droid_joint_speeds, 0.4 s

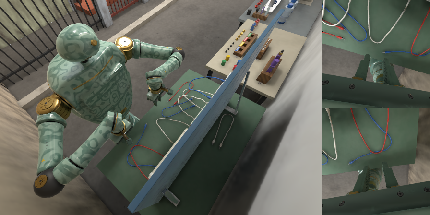R joints 95 42 -89 133 127 -110 127, 323 -139 1098, 1 0 -100, -1 -100 0, 30. L joints 76 39 -69 132 135 -135 140, 327 141 1095, 1 0 -100, 0 -100 0, 30. Torso joints 415. Base. Camera 662 -230 1859, -33 39 -86, 82 56 -6

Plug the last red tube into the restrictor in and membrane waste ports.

[0.00, 0.00, 0.00, 0.00, 0.00, 0.00, 0.00, 0.73, 0.00, 0.00, 0.00, 0.00, 0.00, 0.00, 0.00, 0.73, 0.000, -0.042, 0.103, -0.100]
